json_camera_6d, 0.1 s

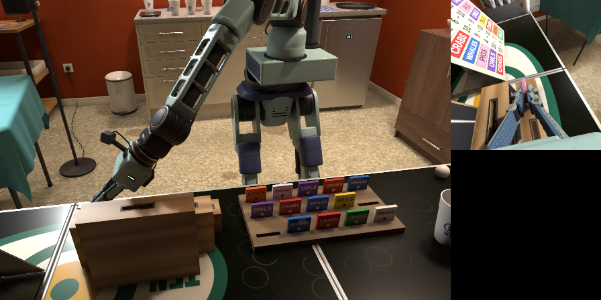R -309 138 771, -69 68 26, -16 -49 86, 8. Base. Camera 596, -2 -87 -50
{"arm": {"position": [-0.309, 0.138, 0.771], "rotation": [-0.706, -0.549, -0.448, -0.160, -0.492, 0.855], "gripper": 0.008}, "base": [0.000, 0.000, 0.000]}

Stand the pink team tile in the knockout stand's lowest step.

{"arm": {"position": [-0.310, 0.141, 0.773], "rotation": [-0.705, -0.549, -0.448, -0.160, -0.492, 0.856], "gripper": 0.000}, "base": [0.000, 0.000, 0.000]}
